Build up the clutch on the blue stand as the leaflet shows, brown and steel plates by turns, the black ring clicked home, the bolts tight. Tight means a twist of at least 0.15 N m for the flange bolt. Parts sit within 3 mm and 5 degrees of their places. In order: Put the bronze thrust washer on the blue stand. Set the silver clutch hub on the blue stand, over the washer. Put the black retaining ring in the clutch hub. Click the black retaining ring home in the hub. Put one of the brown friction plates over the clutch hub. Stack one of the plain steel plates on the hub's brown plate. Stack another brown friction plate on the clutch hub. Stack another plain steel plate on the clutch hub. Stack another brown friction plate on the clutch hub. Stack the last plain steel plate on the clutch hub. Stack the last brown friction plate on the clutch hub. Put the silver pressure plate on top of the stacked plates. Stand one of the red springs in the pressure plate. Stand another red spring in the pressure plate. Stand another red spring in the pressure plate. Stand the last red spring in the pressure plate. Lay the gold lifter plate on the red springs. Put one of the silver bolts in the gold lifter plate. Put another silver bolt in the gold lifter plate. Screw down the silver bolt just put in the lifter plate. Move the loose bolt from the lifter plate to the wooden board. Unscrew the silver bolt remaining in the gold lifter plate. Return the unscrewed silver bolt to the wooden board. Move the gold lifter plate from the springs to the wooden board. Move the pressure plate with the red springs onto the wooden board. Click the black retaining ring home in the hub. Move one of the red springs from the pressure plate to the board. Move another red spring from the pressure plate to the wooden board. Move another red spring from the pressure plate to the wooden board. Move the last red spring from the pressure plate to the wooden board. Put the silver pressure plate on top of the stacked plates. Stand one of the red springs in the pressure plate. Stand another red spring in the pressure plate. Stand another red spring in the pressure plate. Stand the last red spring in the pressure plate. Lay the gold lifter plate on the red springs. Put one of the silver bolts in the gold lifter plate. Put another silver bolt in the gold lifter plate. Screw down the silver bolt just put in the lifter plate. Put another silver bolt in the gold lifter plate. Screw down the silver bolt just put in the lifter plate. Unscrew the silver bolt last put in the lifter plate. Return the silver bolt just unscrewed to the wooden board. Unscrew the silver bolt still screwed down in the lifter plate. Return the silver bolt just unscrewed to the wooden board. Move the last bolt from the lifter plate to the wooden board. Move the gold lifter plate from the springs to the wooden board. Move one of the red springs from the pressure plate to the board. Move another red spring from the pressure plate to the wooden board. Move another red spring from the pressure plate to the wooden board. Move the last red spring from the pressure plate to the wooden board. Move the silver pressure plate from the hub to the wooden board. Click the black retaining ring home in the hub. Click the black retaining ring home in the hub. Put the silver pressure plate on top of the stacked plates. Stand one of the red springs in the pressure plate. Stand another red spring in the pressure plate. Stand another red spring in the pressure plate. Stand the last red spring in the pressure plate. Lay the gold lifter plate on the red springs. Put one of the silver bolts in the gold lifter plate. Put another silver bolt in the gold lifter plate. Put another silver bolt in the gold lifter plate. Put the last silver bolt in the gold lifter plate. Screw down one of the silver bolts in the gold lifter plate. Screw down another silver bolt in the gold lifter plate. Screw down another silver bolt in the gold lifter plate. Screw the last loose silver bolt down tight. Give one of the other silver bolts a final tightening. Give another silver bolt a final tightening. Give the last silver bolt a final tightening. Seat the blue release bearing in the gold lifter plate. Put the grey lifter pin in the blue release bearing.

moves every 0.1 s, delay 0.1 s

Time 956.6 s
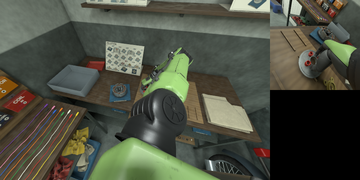C552 R528667382500600500402500481020t515522624i516570625m506543570r490540563e557564344 E434552

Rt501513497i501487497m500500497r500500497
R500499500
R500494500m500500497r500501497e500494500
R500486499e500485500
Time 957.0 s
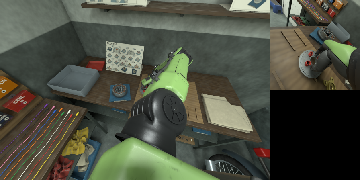C552 R528667382500600500402500481019t515522624i515570625m506543567r490540560e557565344 E434552

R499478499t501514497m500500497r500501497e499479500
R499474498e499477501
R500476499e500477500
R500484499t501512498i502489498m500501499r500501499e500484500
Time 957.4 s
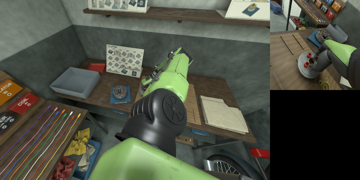C552 R528667382500600500402500481007t516531622i516561623m506543564r490542556e557566345 E434552

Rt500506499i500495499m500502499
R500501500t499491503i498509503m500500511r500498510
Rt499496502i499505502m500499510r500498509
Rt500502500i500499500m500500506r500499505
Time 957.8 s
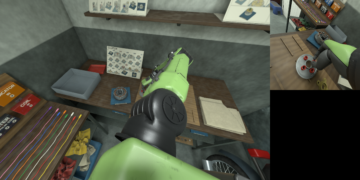C552 R528667382500600500402500481004t515533623i516561624m506543568r490540561e557564344 E434552

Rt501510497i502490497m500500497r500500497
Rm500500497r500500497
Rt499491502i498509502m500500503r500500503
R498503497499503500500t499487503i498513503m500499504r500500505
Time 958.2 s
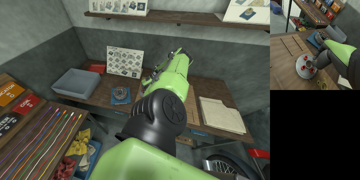C552 R528667382500600500402500481000t516540621i517554622m506543569r490540561e557564344 E434552

R496506493497506500500i498511503
R495508490495509500500m500500502
R494508489494511500500
R494508490495510500500m500501501
